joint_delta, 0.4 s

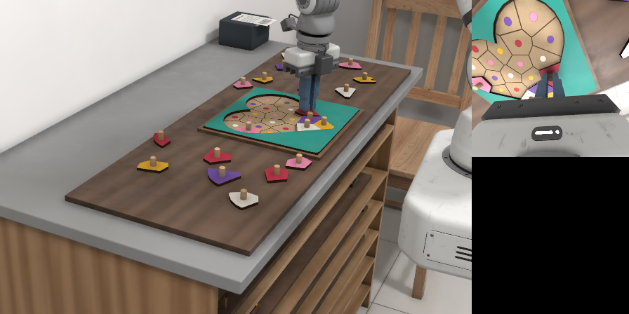R joints 33 34 119 0 27 -3, 447 -248 40, 1 -1 -100, -49 -87 0, 9. Torso joints 442. Camera 41 1165 617, 33 -84 -44, -92 -39 4

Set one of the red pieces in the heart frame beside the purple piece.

R500503499500498500511
